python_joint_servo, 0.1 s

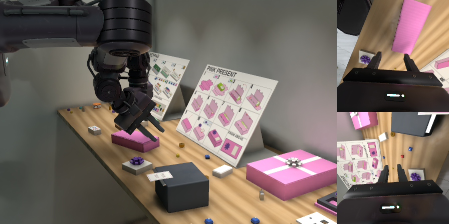R joints 92 28 -109 115 -60 -47 71, 508 -40 923, 66 11 -74, -73 -11 -67, 24. L joints 104 32 -121 89 -66 12 94, 524 180 898, -1 0 -100, 80 60 -1, 64. Torso joints 739. Base. Camera 186 -976 1265, 35 90 -27, 93 -36 -2
right.servo_j([1.601, 0.486, -1.911, 2.012, -1.041, -0.826, 1.242])
right.gripper.move(0.024)
left.servo_j([1.811, 0.551, -2.120, 1.560, -1.151, 0.212, 1.645])
left.gripper.move(0.064)
torso.move(0.739)
base.move(0.000, 0.000, 0.000)

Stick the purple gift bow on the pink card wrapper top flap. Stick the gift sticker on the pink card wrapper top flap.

right.servo_j([1.600, 0.483, -1.911, 2.007, -1.040, -0.824, 1.241])
left.servo_j([1.810, 0.551, -2.121, 1.556, -1.149, 0.213, 1.641])
base.move(-0.034, -0.008, -0.103)
